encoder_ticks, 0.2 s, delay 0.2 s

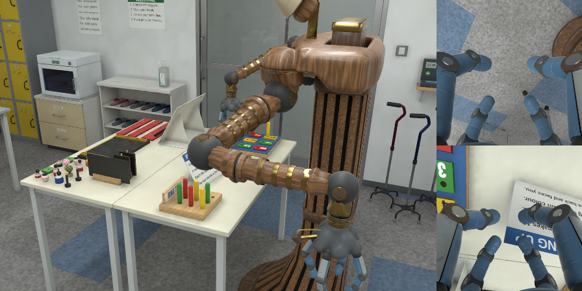R joints 73 99 -111 122 86 -67 -8, 534 -403 975, 0 -1 -100, 57 82 -1, 46, tips 0 -33 179, 32 0 179, 0 33 179, -33 0 179. L joints 71 80 92 105 -79 -91 -10, -225 737 996, 0 0 -100, 97 -23 -1, 80, tips 0 49 179, 49 0 179, 0 -50 179, -50 0 179. Torso joints 385. Base. Camera -312 1719 1755, 37 -85 -37, -92 -40 1
2881,3179,783,3438,3029,1281,1963,46,0,-33,179,32,0,179,0,33,179,-33,0,179,2856,2955,3095,3248,1145,1017,1939,80,0,49,179,49,0,179,0,-50,179,-50,0,179,385,0,0,2048

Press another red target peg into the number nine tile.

2744,3157,797,3484,3003,1257,2151,46,0,-32,179,33,0,179,0,33,179,-33,0,178,2857,2954,3096,3247,1145,1017,1939,80,0,49,180,49,0,179,0,-49,179,-49,0,179,385,0,0,2048
